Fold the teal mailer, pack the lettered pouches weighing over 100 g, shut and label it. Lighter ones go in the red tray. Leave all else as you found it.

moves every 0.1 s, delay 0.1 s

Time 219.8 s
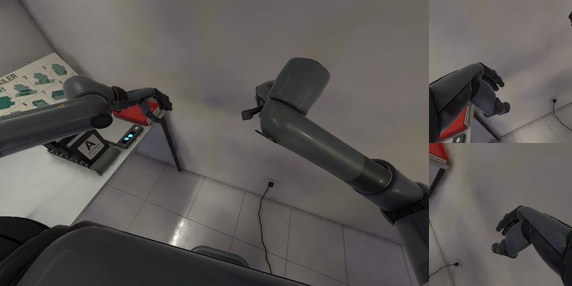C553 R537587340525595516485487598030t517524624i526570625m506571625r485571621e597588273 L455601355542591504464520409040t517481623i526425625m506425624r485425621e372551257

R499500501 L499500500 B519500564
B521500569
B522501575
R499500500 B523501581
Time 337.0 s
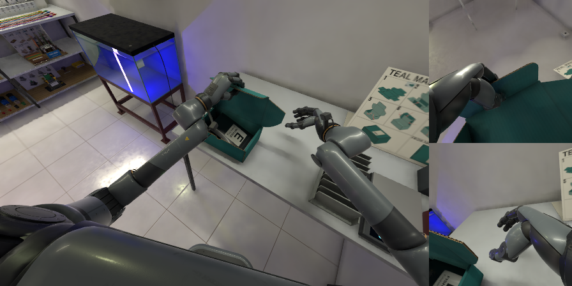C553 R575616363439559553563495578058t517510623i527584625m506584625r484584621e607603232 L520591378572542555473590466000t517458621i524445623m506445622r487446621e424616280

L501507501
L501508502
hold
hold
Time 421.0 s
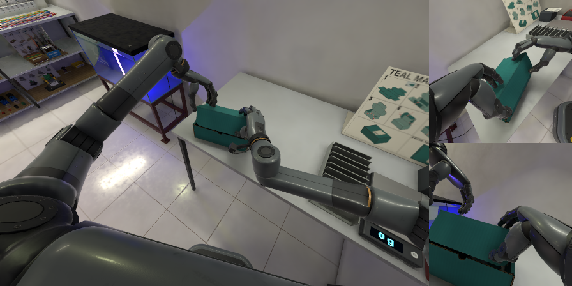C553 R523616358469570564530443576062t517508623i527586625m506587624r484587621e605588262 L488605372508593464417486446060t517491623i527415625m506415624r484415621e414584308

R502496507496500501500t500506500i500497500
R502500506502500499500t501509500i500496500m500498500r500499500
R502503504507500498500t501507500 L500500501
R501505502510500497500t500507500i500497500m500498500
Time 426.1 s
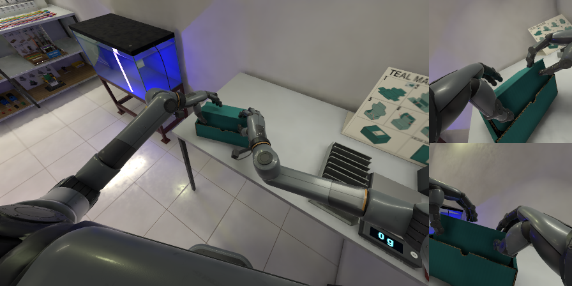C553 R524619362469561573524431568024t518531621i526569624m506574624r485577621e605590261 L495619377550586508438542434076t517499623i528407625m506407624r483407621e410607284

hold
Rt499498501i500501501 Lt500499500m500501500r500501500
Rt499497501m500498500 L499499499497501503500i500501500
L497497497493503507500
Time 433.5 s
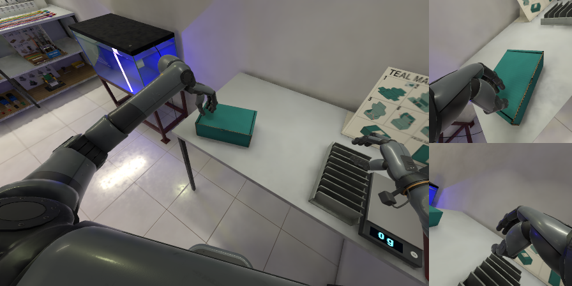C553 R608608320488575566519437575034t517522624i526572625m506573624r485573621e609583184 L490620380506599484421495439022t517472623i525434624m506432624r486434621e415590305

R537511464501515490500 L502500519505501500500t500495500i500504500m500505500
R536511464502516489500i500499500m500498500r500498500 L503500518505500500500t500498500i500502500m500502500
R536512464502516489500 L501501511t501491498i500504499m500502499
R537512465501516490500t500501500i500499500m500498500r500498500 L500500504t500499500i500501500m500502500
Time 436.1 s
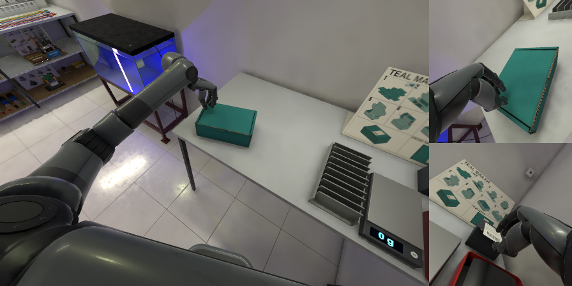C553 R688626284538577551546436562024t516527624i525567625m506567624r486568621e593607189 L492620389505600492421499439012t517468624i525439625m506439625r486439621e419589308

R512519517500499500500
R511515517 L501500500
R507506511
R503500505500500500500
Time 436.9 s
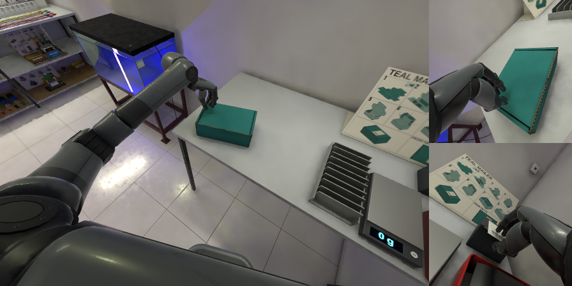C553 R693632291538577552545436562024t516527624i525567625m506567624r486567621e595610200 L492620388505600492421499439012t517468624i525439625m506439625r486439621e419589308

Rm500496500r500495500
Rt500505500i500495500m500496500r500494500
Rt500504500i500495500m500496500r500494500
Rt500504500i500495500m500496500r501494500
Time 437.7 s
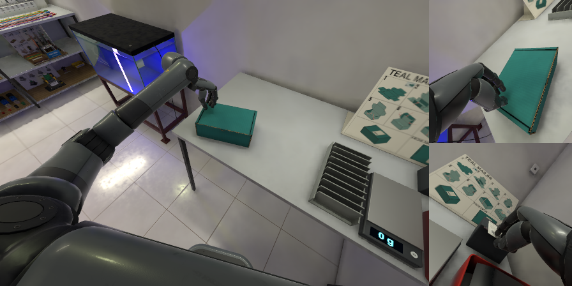C553 R693631291538577552545436562007t516534625i524557625m506559625r487554622e595610199 L492620389505600492421499439012t517468624i525439625m506439625r486439621e419589308

Rr500498499
hold
hold
hold
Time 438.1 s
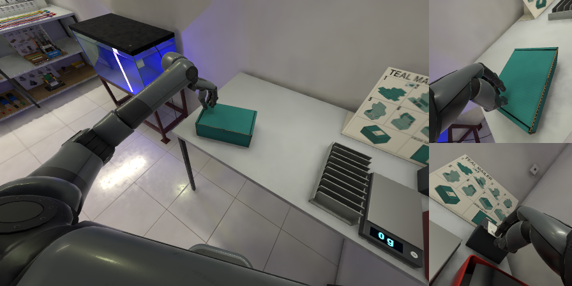C553 R693631290538576552545436562004t516536624i524555624m506558624r487554622e595610199 L492620389505600492421499439012t517468624i525439625m506439625r486439621e419589308

R501496501
R502489501
R502483501501500500500t501508498i500496499r500498499
R501480500t501507498i500495498m500499499r500497499
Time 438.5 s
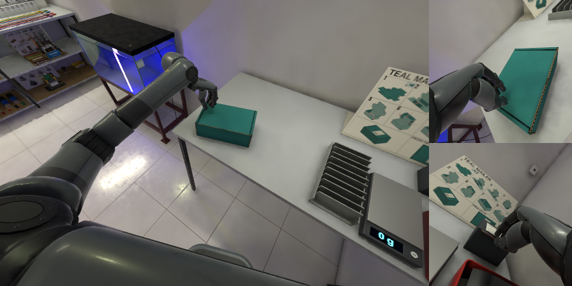C553 R693628291538577552545436562000t517539623i524555624m506558624r487553621e596608198 L492620388505600492421499439012t517468624i525439625m506439625r486439621e419589308

R500476499502500498500t501506498i500494498m500498499r500498499
R499473498504500497500t501506498i499493498
R498467496506500496500t501507498
R496462493506500496500t501508497i499493497m500497499
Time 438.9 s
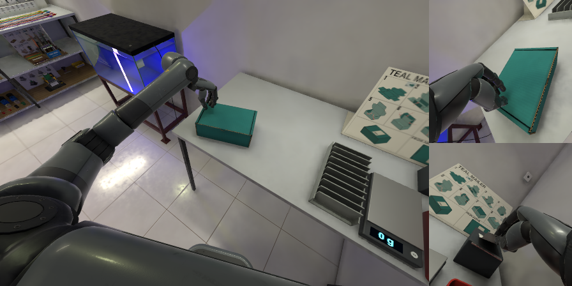C553 R693619291540574555543432560000t517541622i524553624m506557624r487551620e598605195 L492620389505600492421499439012t517468624i525439625m506439625r486439621e419589308

R492456488506500496500t501510497e494496485
R489455484507500495500t501511496i499492497m500496499e492497483
R492471488i499492497r500499500e494498488
R497490496t502512495i499490496m500495498
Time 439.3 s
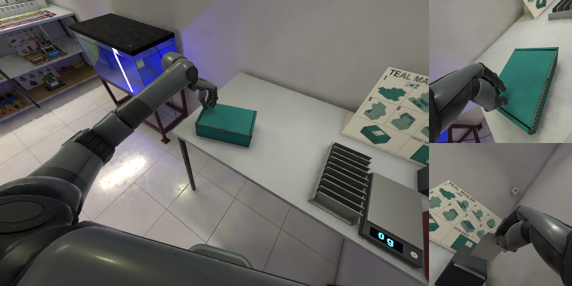C553 R689599285545565562538424552000t516542622i524553624m506557624r487551620e596604188 L492620389505600492421499439012t517468624i525439625m506439625r486439621e419589308

Rt502514495
Ri499489495r500499500
Rt502515494m500495498
Rt503516493i499488494m500494497r500498499
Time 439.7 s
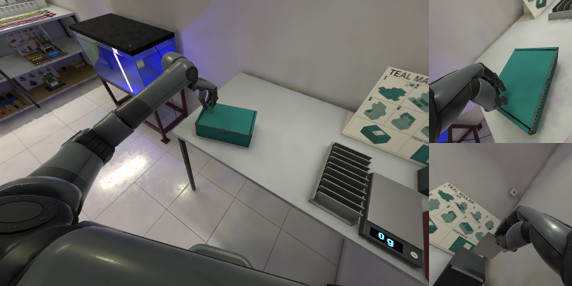C553 R689599285545565562538424552000t516542622i524552624m506556624r487550620e595603187 L492620388505600492421499439012t517468624i525439625m506439625r486439621e419589308

R499499499t503517493
Rt503518492i499487494m500493497
hold
Rt503520492i499486494
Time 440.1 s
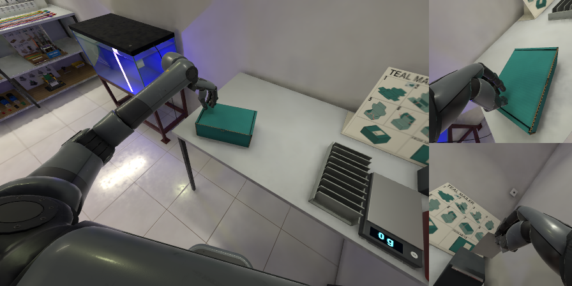C553 R689598285545565562538424552000t516542622i524552624m506556624r487548619e595603187 L492620388505600492421499439012t517468624i525439625m506439625r486439621e419589308

Rt504520491i499485493m500493496
Rt504521490m500492496
R488501503502501502500t504522490i499484493
R469504508506504507500t504523489i499483492m500491496r500499500
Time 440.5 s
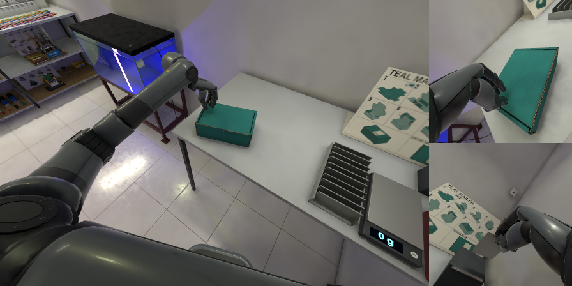C553 R689598285545564562538424552000t516542622i524552624m506556624r487548619e595603187 L492620388505600492421499439012t517468624i525439625m506439625r486439621e419589308

R454506511509507510500 L499500500
R448505512510507510500t505525488i499482491
R447507513510506511500
R448510515510507512500t505526487i498481491m500490495r500499499e509473491
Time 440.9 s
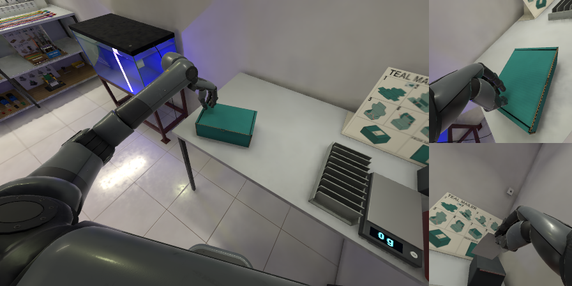C553 R668601291541562567553424538000t516542622i524552624m506556624r487547619e597588172 L492620389505600492421499439012t517468624i525439625m506439625r486439621e419589308

R450509516510508513500t505528486i498480490r500498499e503495500
R451507517510507513500e500509505
R451504518510507512500t506529484i498480489m500489494e498520511
R453503519510507512500e497526516
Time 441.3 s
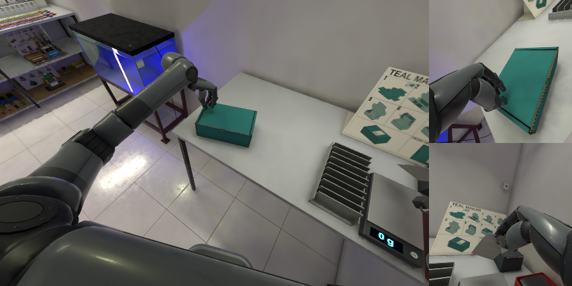C553 R646604298537559572571432520000t515543622i524552624m506556624r487546619e599583170 L492620389505600492421499439012t517468624i525439625m506439625r486439621e419589308

R456502520507503510500t506531483i498479488e499523516
R459500522503495506500e503512513
R462498522500488502500e507501509
R465497521498483500500e511492506
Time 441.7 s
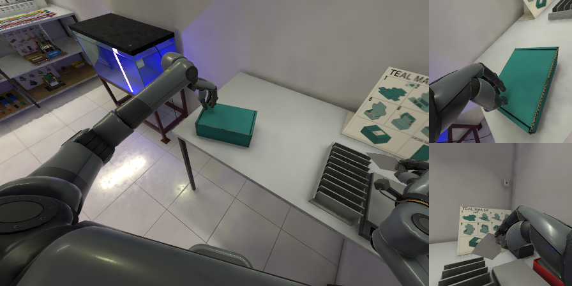C553 R628604306529557577578440515000t515543622i524552624m506556624r488546618e599592177 L492620388505600492421499439012t517468624i525439625m506439625r486439621e419589308

R467496520497481499500e514488506
R468494521496481499500e516486508
R468494521496481499500e517485511
R469493520497481499500e517484513
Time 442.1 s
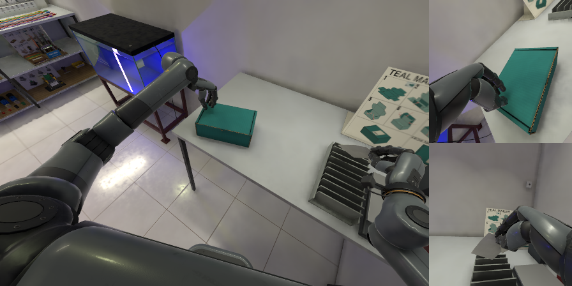C553 R612603316509560579571440538000t515543622i524552624m506556624r488546618e604588180 L492620389505600492421499439012t517468624i525439625m506439625r486439621e419589308

R470493520497481499500e518484515
R470493521496481499500t507531483i498478488m500488493e519484519
R469493522496481499500e519484523
R469493523497481499500e519482526
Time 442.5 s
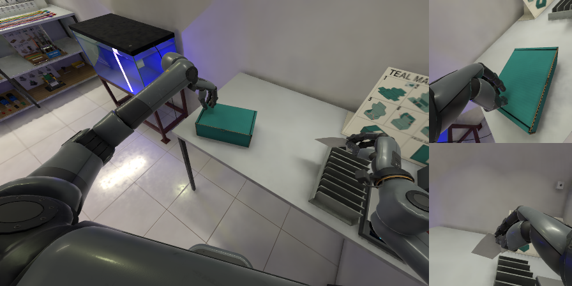C553 R600601323491564576558441557000t515543622i524552624m506556624r488546618e612581187 L492620389505600492421499439012t517468624i525439625m506439625r486439621e419589308

R468494523497481499500
R467495524497481499500
R465495524497483498500
R464496525498487496500
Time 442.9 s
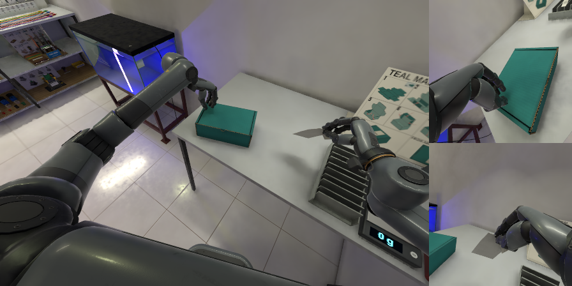C553 R585599333471568567538444573000t515543622i524552624m506555623r488546618e620575200 L492620389505600492421499439012t517468624i525439625m506439625r486439621e419589308

R461498526500494494500e509496545
R458500526502502492500t508530484
R455501526503506490500
R452502526504507488500
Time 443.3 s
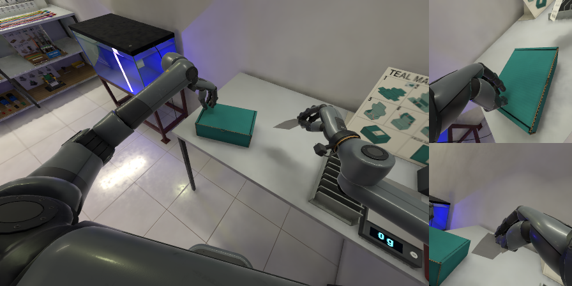C553 R569598344471571564527441577000t516543622i524552624m506555623r488546618e623574219 L492620389505600492421499439012t517468624i525439625m506439625r486439621e419589308

R451503527504508488500e475540559
R450504528504508489500e467536560
R450505528504508489500e460531558
R451505528504508489500e455525554
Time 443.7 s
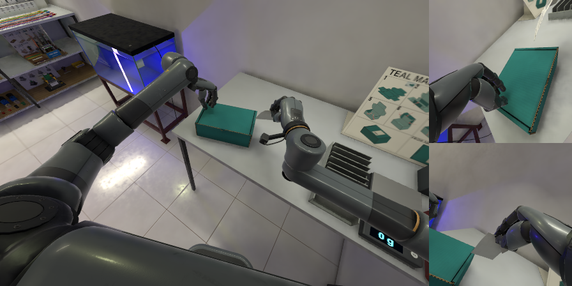C553 R547600358493570571525432569000t516543622i524552624m506555623r488546618e613590244 L492620388505600492421499439012t517468624i525439625m506439625r486439621e419589308

R451505528504507489500e451518550
R451505529505507489500e448511546
R452506529505507490500e446506542
R452506528504507490500e444501538
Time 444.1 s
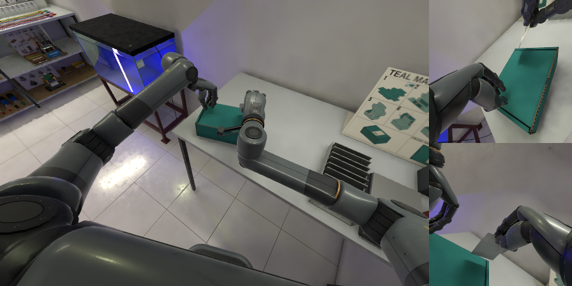C553 R527602371513564576520424561000t516543622i524552624m506555623r488546618e592599266 L492620389505600492421499439012t517468624i525439625m506439625r486439621e419589308

R463505521503506493500e455498527
R482502510
hold
R502500499500499500500
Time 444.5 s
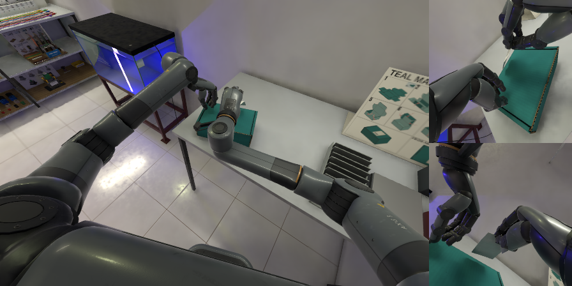C553 R515604378523560576518420557000t516543622i524552624m506555623r488546618e575598277 L492620388505599492421499439012t517468624i525439625m506439625r486439621e420589308

hold
R501503500501500503500 L502500500
R502507499502500509500 L505500501
R503511498503499511500 L508500501i500499500m500499500r500499500
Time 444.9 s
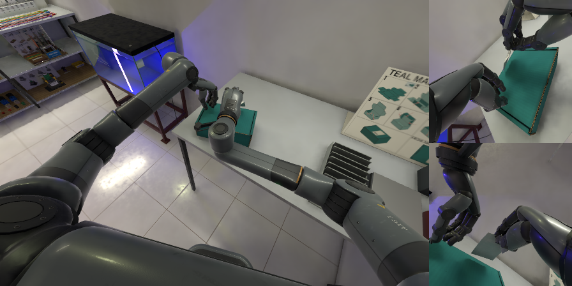C553 R515605378521560577520420557000t516543622i524552624m506555623r488546618e575599277 L492620388505599492421499439012t517468624i525439625m506439625r486439621e420589308

R503510498503499508500 L510500501
R501511498502500503500 L510500501501501501500t500501500
R499510498502500499500 L508501502
R497511495502500497500 L508501502i500499500
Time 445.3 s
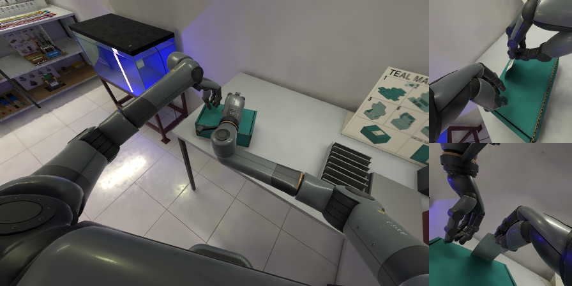C553 R515609377515559579527420554000t516543622i524552624m506555623r488546618e575601275 L496620389504600492420499440013t517468624i525438625m506438625r486438621e422589309

R497512490504501496500 L509500501
R497513488504501495500t507529485i498477487m500487493 L510500501m500499500r500499500
R497513489504500495500 L509500501501500500500
R497513491504500495500 L508500501t500501500
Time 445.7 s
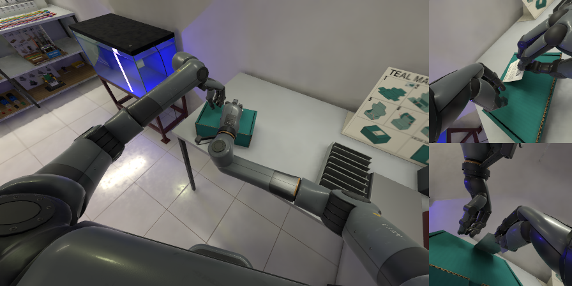C553 R514614374519554582523417550000t516543622i524552624m506555623r488546618e574603273 L500620390504600492420499440015t517469624i525437625m506438625r486438621e425588311

R497514492503500495500 L509501501
R497515493502501496500 L518501499
R498515494502501496500e496501500 L533501496
R499512495502500496500 L541505493
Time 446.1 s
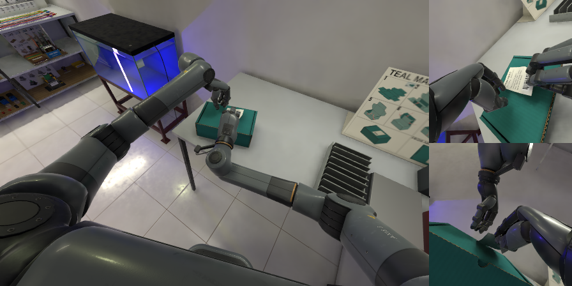C553 R513621370523549584517413546000t516542622i524552624m506555623r488546618e573605271 L507621390505600493420499440016t517469624i525437625m506437625r486437621e429589312

L539512491
L526515493
L511514497
L502511499
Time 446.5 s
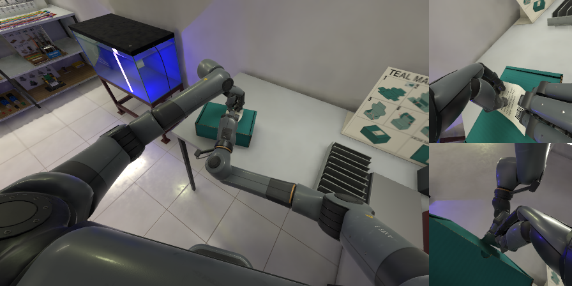C553 R513623369524547585515412544000t516542622i524552624m506555623r488546618e572605272 L520626387504600493420499440016t517470624i525437625m506437625r486437621e437590313

L500507500
L500507499
hold
hold
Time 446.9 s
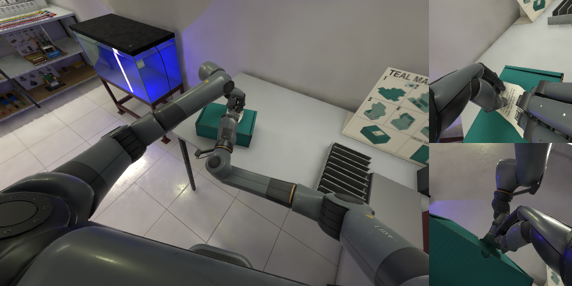C553 R513623370525547585514412545000t516542622i524551624m506555623r488546618e573605272 L521627387505600493420499440016t516469624i525437625m506437625r486437621e439591313

hold
Lt501501500
R499499500t504516494i499488495m500494497
R498498501500500501500t500501500i500499500m500499500
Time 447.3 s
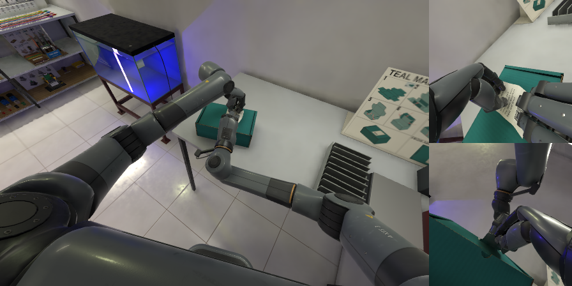C553 R513623369524547585515412545000t516542622i524552624m506555623r488546618e573605272 L521627387504600493420499440016t516469623i525437625m506437625r486437621e439591313

R498497501t500499500i500501500m500501500r500501500 Lt502501500
Rt500499500i500501500m500502500r500502500
R499500499t500499499i500502499m500503499r500503500
R499501497t500499499i500503500m500503500r500503500
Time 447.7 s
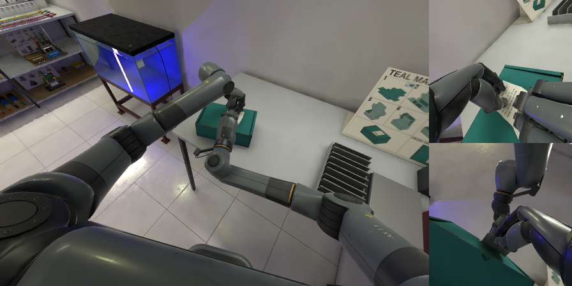C553 R512622370524547585515412545000t516539623i524553624m506556623r487547618e572605272 L521627387504600493420499440016t517470623i525437625m506437625r486437621e439591313

R499501496t501494500i501507500m500506501r499512501 Lt501500500
R499501495t501494500i501507501m500504501r499512502
R499501494t501495500r499510502 Lt500499500
R498500494t501497499r500505501
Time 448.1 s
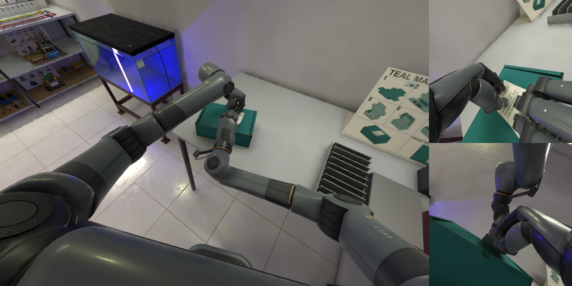C553 R512623368524547585515412545012t516532624i525559624m506561624r487557619e572606272 L521628387505600493420499440016t518470623i525437625m506438624r486437621e439591312

R498499494t501499500i500501500 L499503500m500498501
R498499494 Lt499500501
R498500494t501501500m500500501
R497499493t500502500 L498503500500500500500m500496502
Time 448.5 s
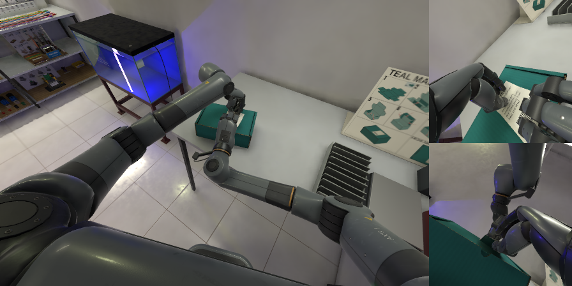C553 R511623366524547585515412545017t517528624i525562625m506562624r486562621e572606271 L521628387505600493420500440015t518469623i525438625m506439623r486437621e439591312

R497499493t500503499 Li500499500
R498499493 Lm500496502
R498499494t500503500 L499503500t499500499m500496502
R499499495 Lm500495502
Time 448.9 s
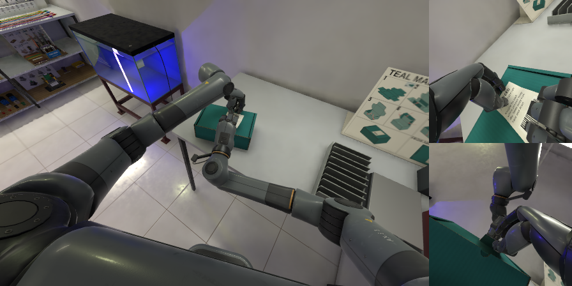C553 R511622364524547585515412544016t517530623i525562625m506562625r486562621e573607270 L521628387505600493420500440015t517470624i525437625m506439624r486437621e438591312

Rt499501500
Lm500495502
hold
hold
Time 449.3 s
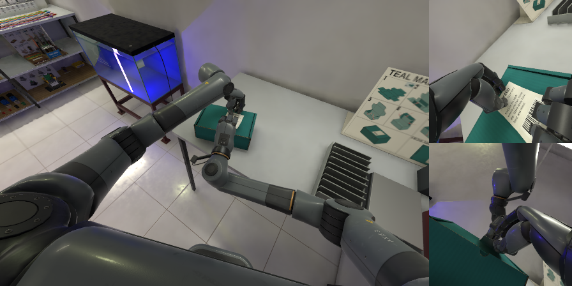C553 R510622362524547585515412545013t517532623i525562625m506562625r486562621e573607269 L521628387505600493420500440016t516469623i525437625m506438624r486437621e438591312

Lm500494502
hold
R501501502 Lm500494503
hold
hold
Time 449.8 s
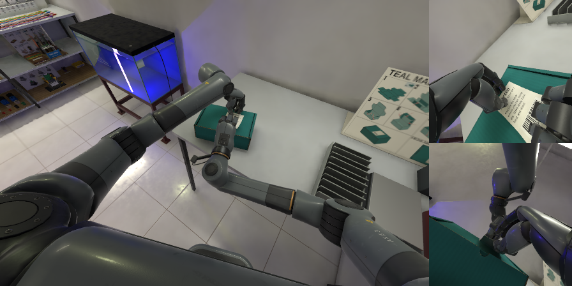C553 R510622363524547585515412545014t517532623i525562625m506562625r486562621e573607269 L521628387505600493420500440016t516469623i525437625m506438624r486437621e438591312

L500502501m500494503
L500498501
L499494499t500504500i500497500m500490502r500496500
L497494492i500496500m500490501
